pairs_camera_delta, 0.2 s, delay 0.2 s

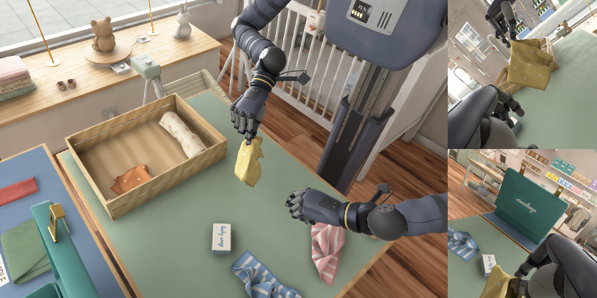R 67 -25 829, -9 90 42, -56 30 -77, 0, tips 15 37 125, 17 51 126, 7 45 63, -10 43 56, -22 42 51. L 193 162 802, -34 48 81, 74 66 -8, 30, tips 15 -16 124, 15 -78 125, 7 -44 75, -10 -40 66, -22 -40 59. Base. Camera 1604, 3 -69 -72

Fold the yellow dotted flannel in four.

R: position x=-6 y=-4 z=-9 rotation rx=-2.0 ry=+5.4 rz=+3.7 grip=+1 thumb thumb_x=+3 thumb_y=+25 thumb_z=-10 index index_x=+5 index_y=-23 index_z=-10 middle middle_x=+0 middle_y=+0 middle_z=+0 ring ring_x=+0 ring_y=+0 ring_z=+0 little little_x=+0 little_y=+0 little_z=+0 | L: position x=+0 y=+0 z=+0 grip=+1 thumb thumb_x=+0 thumb_y=+0 thumb_z=+0 middle middle_x=+0 middle_y=+0 middle_z=+0 little little_x=+0 little_y=+0 little_z=+0 | base forward=+0 left=+0 turn_left=+0.0
